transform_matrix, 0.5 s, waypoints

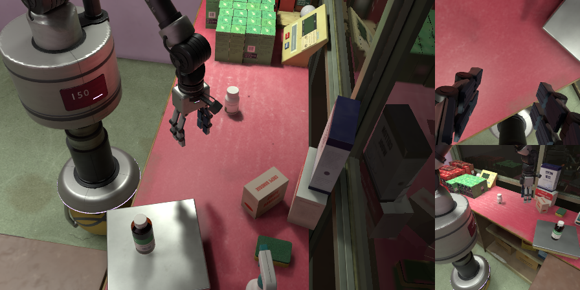R 524 158 219, 0 -1 -100, 0 -100 1, 68. Camera 1164 -260 1031, -52 41 -75, 59 81 4
matrix: 1.000 0.001 0.001 0.524 0.001 -1.000 -0.006 0.158 0.001 0.006 -1.000 0.219; gripper: 0.068

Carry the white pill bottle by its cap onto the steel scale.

matrix: 1.000 0.001 -0.002 0.422 0.001 -1.000 0.000 0.327 -0.002 0.000 -1.000 0.184
